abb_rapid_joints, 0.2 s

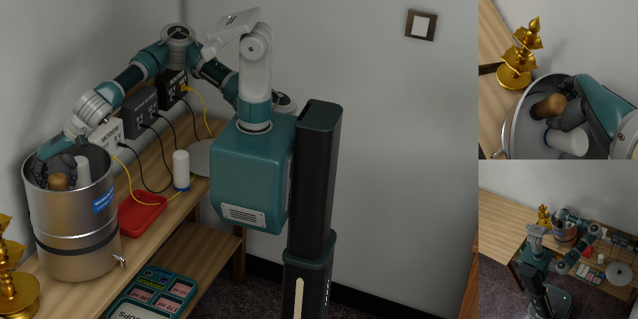R joints 104 24 -101 105 -112 62 -116, 535 85 282, 0 0 -100, 89 45 0, 56, tips 16 12 124, 21 82 125, 4 82 126, -13 79 122, -28 82 110. Torso joints 641. Base. Camera -393 1258 1331, 29 -77 -56, -93 -36 1
MoveAbsJ [104.4,23.6,-100.5,105.5,-111.6,62.2,-116.0], vmax, fine, tool0;
g_MoveTo 55.5;
Set_thumb [16.1,11.5,124.3];
Set_index [21.4,81.8,125.3];
Set_middle [4.1,82.3,125.5];
Set_ring [-12.9,79.3,121.7];
Set_little [-27.8,81.8,109.7];
Set_torso [641.2];
Set_base [0.0,0.0,0.0];

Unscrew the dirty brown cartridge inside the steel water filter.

MoveAbsJ [105.9,15.6,-101.5,103.0,-114.0,79.5,-87.2], vmax, fine, tool0;
g_MoveTo 55.3;
Set_thumb [15.3,11.6,124.2];
Set_index [20.9,81.5,125.2];
Set_middle [4.1,82.1,125.1];
Set_ring [-12.8,81.6,121.7];
Set_little [-27.7,83.7,109.5];
Set_base [0.1,0.1,0.0];
